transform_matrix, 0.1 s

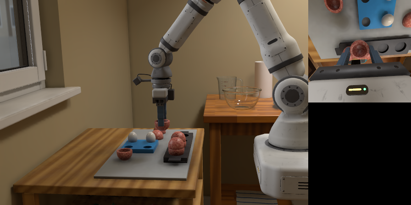R 483 -109 132, 1 0 -100, 1 -100 0, 51. Base. Camera 266 1190 440, 18 -97 -18, -98 -18 -4
matrix: 1.000 0.014 0.010 0.483 0.014 -1.000 -0.002 -0.109 0.010 0.002 -1.000 0.132; gripper: 0.051
base: 0.000 0.000 0.000

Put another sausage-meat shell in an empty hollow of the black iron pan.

matrix: 1.000 0.014 0.007 0.459 0.014 -1.000 -0.005 -0.157 0.007 0.005 -1.000 0.127; gripper: 0.050
